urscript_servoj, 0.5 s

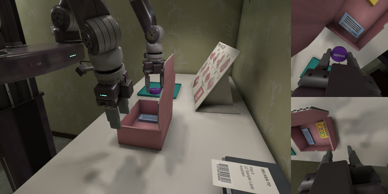R joints 3 41 14 102 33 28 -33, 451 -154 134, -1 26 -97, 0 -97 -26, 50. L joints -4 37 32 84 -2 28 -58, 473 163 109, 0 1 -100, -90 -44 -1, 53. Torso joints 820. Base. Camera 647 -552 365, -27 89 -37, 96 28 -3
servoj([0.0568, 0.7169, 0.2362, 1.7879, 0.5676, 0.4942, -0.5739]) # right
rq_move(119) # right
servoj([-0.0699, 0.6374, 0.5555, 1.4654, -0.0306, 0.4830, -1.0149]) # left
rq_move(112) # left
set_torso([0.820])
set_base([0.000, 0.000, 0.0000])

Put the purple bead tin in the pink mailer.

servoj([0.0573, 0.7169, 0.2363, 1.7877, 0.5687, 0.4948, -0.5753]) # right
servoj([-0.3514, 0.7436, 0.4898, 1.3336, -0.0181, 0.5753, -1.1222]) # left
rq_move(118) # left
set_base([0.000, 0.000, -0.0001])
